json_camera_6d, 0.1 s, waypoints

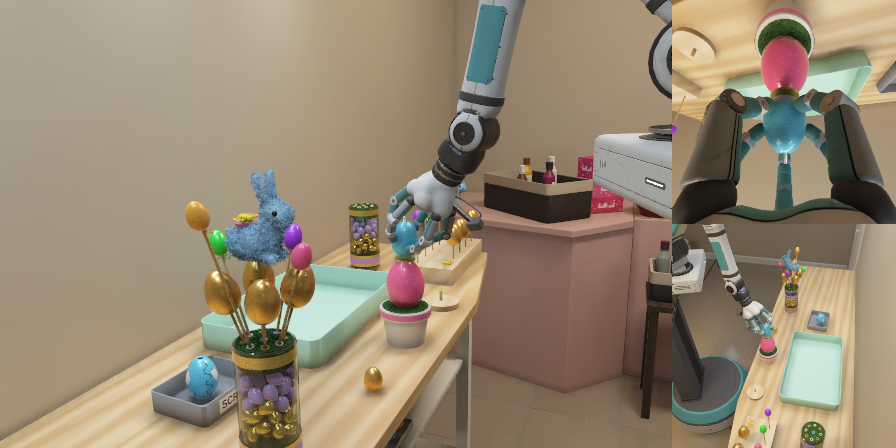R 142 24 1152, -39 74 55, -91 -42 -9, 51, tips 0 -32 146, 32 -10 146, 20 27 146, -20 29 146, -30 -9 147. Base. Camera 507, -4 -97 -22
{"arm": {"position": [0.142, 0.024, 1.152], "rotation": [-0.161, 0.534, -0.830, -0.905, -0.415, -0.091], "gripper": 0.051, "thumb": [0.000, -0.032, 0.146], "index": [0.032, -0.010, 0.146], "middle": [0.020, 0.027, 0.146], "ring": [-0.020, 0.029, 0.146], "little": [-0.030, -0.009, 0.147]}, "base": [0.000, 0.000, 0.000]}

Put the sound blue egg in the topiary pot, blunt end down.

{"arm": {"position": [0.142, 0.025, 1.152], "rotation": [-0.161, 0.534, -0.830, -0.905, -0.415, -0.091], "gripper": 0.055, "thumb": [0.000, -0.034, 0.147], "index": [0.034, -0.010, 0.147], "middle": [0.020, 0.028, 0.146], "ring": [-0.020, 0.030, 0.146], "little": [-0.032, -0.010, 0.147]}, "base": [0.000, 0.000, 0.000]}
